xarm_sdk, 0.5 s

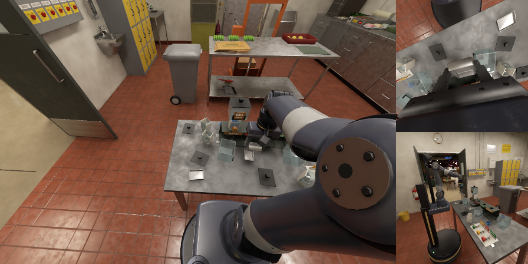R 362 -51 287, -1 0 -100, 4 100 0, 58. Base. Head 6 50. Camera 18 161 759, 64 6 -77, 10 -100 0
arm.set_servo_cartesian([361.8, -50.6, 286.8, -179.8, -0.8, 177.7])
arm.set_gripper_position(446)
base.move(0.0, 0.0, 0.0)
head.move(5.7, 49.9)

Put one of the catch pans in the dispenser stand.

arm.set_servo_cartesian([361.8, -50.5, 287.0, -179.8, -0.7, 177.7])
arm.set_gripper_position(417)
base.move(22.5, -16.5, 1.7)
